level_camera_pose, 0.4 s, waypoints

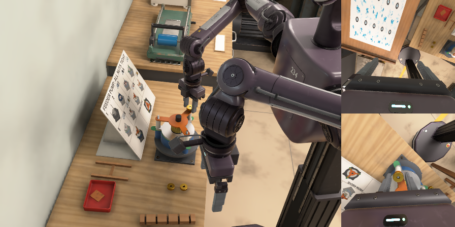R 120 1062 1250, 0 100 0, 64 0 -77, 38. L 117 704 561, 0 100 0, -14 0 99, 110. Base. Camera 1245, 2 66 75, 100 -4 0
R530765563500600500564500423038 L529676390500600500486500599110 B500500500

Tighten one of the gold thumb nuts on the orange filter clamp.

R530765563500600500600500500038
